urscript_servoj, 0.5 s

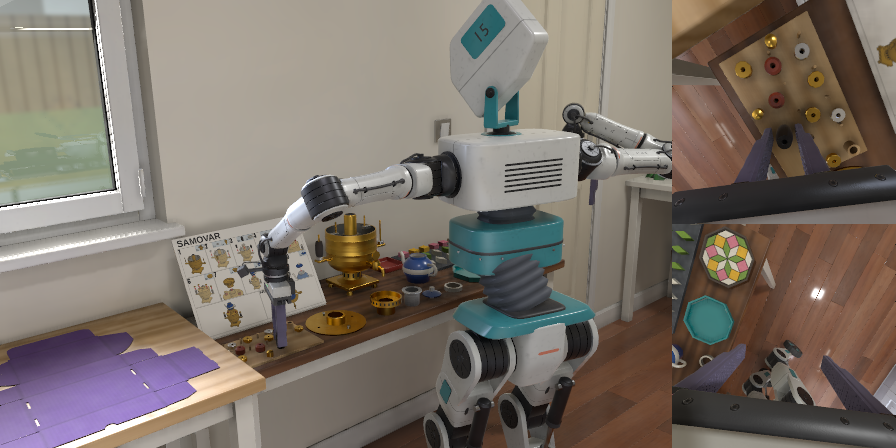R joints 136 100 -103 143 -67 115 -73, 221 -360 299, 0 0 -100, -85 -53 0, 128. L joints 84 114 -117 104 84 -58 -102, 191 588 35, 0 0 -100, 100 -7 0, 38. Torso joints 357. Base. Camera -1276 957 730, 91 -33 -25, -35 -93 -4
servoj([2.3758, 1.7464, -1.7966, 2.4904, -1.1733, 2.0062, -1.2786]) # right
rq_move(0) # right
servoj([1.4682, 1.9817, -2.0399, 1.8226, 1.4576, -1.0146, -1.7767]) # left
rq_move(180) # left
set_torso([0.357])
set_base([0.000, 0.000, 0.0000])

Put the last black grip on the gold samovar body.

servoj([2.3753, 1.7472, -1.7968, 2.4906, -1.1739, 2.0063, -1.2792]) # right
servoj([1.4671, 1.9828, -2.0286, 1.8288, 1.4577, -1.0251, -1.7720]) # left
rq_move(255) # left
set_base([0.000, 0.000, -0.0002])
